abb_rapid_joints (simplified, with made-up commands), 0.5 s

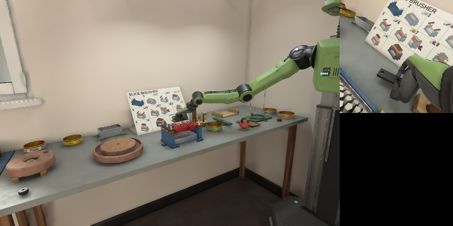R joints 40 35 47 -62 59, 608 -578 41, 17 3 -99, 30 -95 3, 11, tips 17 29 107, 18 64 108, 6 45 63, -10 43 56. Torso joints 693. Base. Camera 1188 480 438, -42 -87 -25, -89 44 -5
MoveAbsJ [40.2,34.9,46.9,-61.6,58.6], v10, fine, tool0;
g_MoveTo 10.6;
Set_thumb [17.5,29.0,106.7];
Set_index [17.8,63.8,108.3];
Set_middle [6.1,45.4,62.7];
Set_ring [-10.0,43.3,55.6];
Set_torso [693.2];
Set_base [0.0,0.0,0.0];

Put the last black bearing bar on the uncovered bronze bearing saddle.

MoveAbsJ [41.5,41.3,66.2,-89.9,66.8], v300, fine, tool0;
g_MoveTo 0.0;
Set_thumb [17.5,33.4,104.3];
Set_index [18.5,57.6,105.3];
Set_middle [6.2,45.5,62.7];
Set_ring [-9.9,43.5,55.6];
Set_base [-0.1,0.0,0.0];
